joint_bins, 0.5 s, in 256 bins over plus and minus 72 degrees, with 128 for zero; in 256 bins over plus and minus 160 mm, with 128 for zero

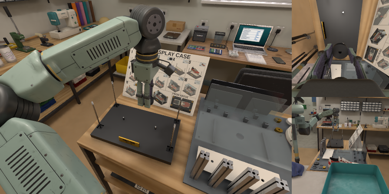R joints -56 109 64 111 61 106 53, 620 -33 216, -1 -1 -100, 90 -44 -1, 45. Torso joints 619. Base. Head -4 40. Camera 241 -5 538, 76 -5 -64, -6 -100 0

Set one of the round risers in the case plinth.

116 123 141 114 141 123 159 75 128 128 128 128 128 128
